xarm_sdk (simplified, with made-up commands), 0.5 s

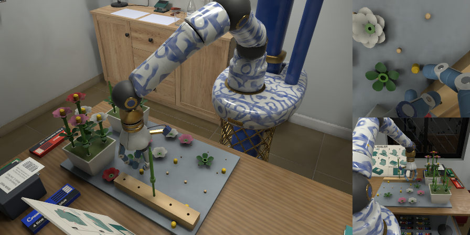R 562 -135 844, -8 -1 -100, 98 19 -9, 40, tips 0 33 130, 22 13 147, -22 12 147. Base. Camera 968 263 1426, -67 -44 -60, -54 84 -1
arm.set_servo_cartesian([562.1, -134.9, 843.6, -175.1, -0.1, 101.1])
arm.set_gripper_position(236)
arm.move_thumb(0.0, 32.7, 130.4)
arm.move_index(22.2, 12.7, 147.3)
arm.move_middle(-21.8, 12.2, 146.9)
base.move(0.0, 0.0, 0.0)

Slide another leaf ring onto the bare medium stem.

arm.set_servo_cartesian([562.1, -134.9, 843.5, -175.1, -0.1, 101.1])
arm.set_gripper_position(850)
arm.move_thumb(0.0, -79.9, 147.4)
arm.move_index(70.7, 41.1, 146.3)
arm.move_middle(-71.2, 41.3, 146.2)
